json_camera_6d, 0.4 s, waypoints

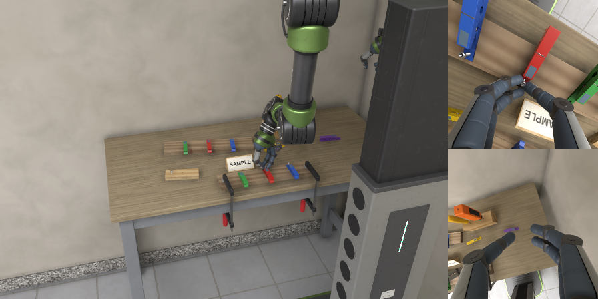R 578 -327 1775, -7 47 88, 100 1 8, 25, tips 0 -22 145, 12 20 146, -12 21 146. L 155 60 1770, 4 83 55, -81 35 -47, 0, tips 0 9 145, 12 -9 147, -12 -5 145. Base. Camera 1038, -1 -85 -53
{"right": {"position": [0.578, -0.327, 1.775], "rotation": [-0.028, -0.882, 0.470, 0.997, 0.010, 0.079], "gripper": 0.025, "thumb": [0.000, -0.022, 0.145], "index": [0.012, 0.020, 0.146], "middle": [-0.012, 0.021, 0.146]}, "left": {"position": [0.155, 0.060, 1.770], "rotation": [0.589, 0.426, -0.687, -0.807, 0.350, -0.475], "gripper": 0.000, "thumb": [0.000, 0.009, 0.145], "index": [0.012, -0.009, 0.147], "middle": [-0.012, -0.005, 0.145]}, "base": [0.000, 0.000, 0.000]}

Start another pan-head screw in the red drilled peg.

{"right": {"position": [0.578, -0.327, 1.775], "rotation": [-0.028, -0.882, 0.470, 0.997, 0.010, 0.079], "gripper": 0.025, "thumb": [0.000, -0.022, 0.145], "index": [0.012, 0.019, 0.146], "middle": [-0.012, 0.020, 0.146]}, "left": {"position": [0.156, 0.057, 1.768], "rotation": [0.589, 0.426, -0.686, -0.807, 0.350, -0.475], "gripper": 0.000, "thumb": [0.000, 0.005, 0.143], "index": [0.012, -0.004, 0.145], "middle": [-0.012, -0.005, 0.145]}, "base": [0.000, 0.000, 0.000]}
